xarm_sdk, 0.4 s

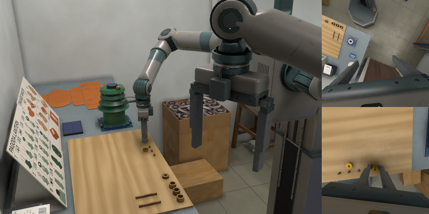R 457 -405 28, 0 0 -100, -25 -97 0, 36. L 478 477 438, 0 0 -100, -54 84 0, 128. Base. Camera 748 1001 770, -24 -90 -38, -96 26 -2
right.set_servo_cartesian([457.0, -404.8, 27.8, -179.8, 0.3, -14.5])
right.set_gripper_position(237)
left.set_servo_cartesian([478.2, 477.3, 437.8, -179.8, 0.2, -147.0])
left.set_gripper_position(850)
base.move(0.0, 0.0, 0.0)

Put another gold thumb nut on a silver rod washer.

right.set_servo_cartesian([457.2, -404.5, 24.1, -180.1, 0.3, -14.5])
left.set_servo_cartesian([478.1, 477.4, 437.8, -179.8, 0.1, -147.0])
